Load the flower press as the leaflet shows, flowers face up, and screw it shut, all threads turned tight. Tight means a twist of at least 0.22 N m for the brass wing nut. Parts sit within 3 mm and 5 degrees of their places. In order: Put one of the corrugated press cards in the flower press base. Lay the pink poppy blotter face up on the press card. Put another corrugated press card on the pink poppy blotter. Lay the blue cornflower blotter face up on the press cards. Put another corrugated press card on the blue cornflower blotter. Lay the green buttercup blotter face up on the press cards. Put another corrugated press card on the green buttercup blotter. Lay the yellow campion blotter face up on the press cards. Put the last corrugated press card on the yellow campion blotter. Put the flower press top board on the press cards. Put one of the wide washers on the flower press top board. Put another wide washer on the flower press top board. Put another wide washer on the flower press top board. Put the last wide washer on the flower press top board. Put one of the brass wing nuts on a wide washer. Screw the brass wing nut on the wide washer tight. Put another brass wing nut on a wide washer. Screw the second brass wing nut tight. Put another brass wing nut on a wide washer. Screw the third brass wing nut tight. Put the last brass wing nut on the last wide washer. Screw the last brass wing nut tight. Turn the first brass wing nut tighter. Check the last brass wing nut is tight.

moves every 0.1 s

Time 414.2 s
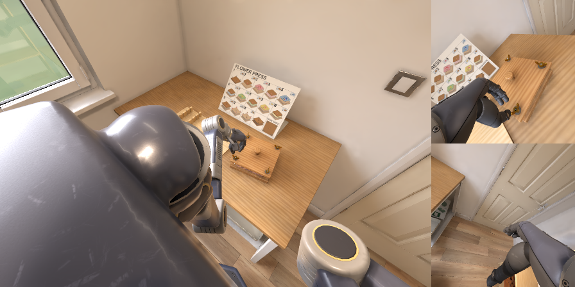C550 R611612229500600500585500552096t515488623i521606624m504606625r487607622l472604602e542587263 L520664381500600500416500445016t515469624i524438626m507438625r490460566l478460559e491631295 E558550

hold
hold
L500495487500493500500
L500491473500485500500
L500488460501479499500
L500486452501474499500
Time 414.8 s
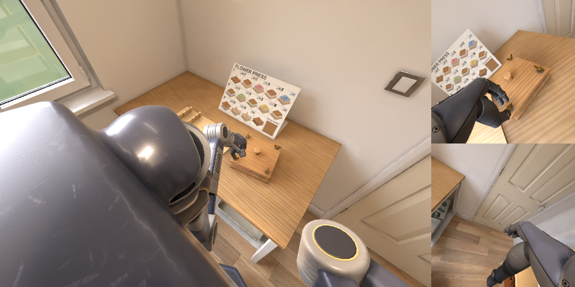C550 R611612229500600500585500552096t515488623i521606624m504606625r487607622l472604602e542587263 L519661370500600500429500430016t515469624i524438626m507438625r490460566l478460559e481633283 E558550

L503487450500471498500
L506490453499471497500
L513497463497470496500
L522503476495469497500
L530507492494469498500
